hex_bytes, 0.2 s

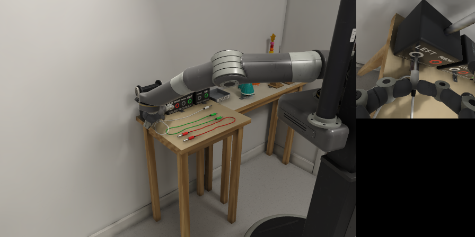R -136 657 1251, 0 66 75, 63 -58 51, 6, tips 0 -17 159, 30 93 177, 0 12 161, -30 93 177. Camera 703, -2 47 88, 100 4 0

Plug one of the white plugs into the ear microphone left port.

8337FE82A800800800FFF800800800800800800800800800800800800
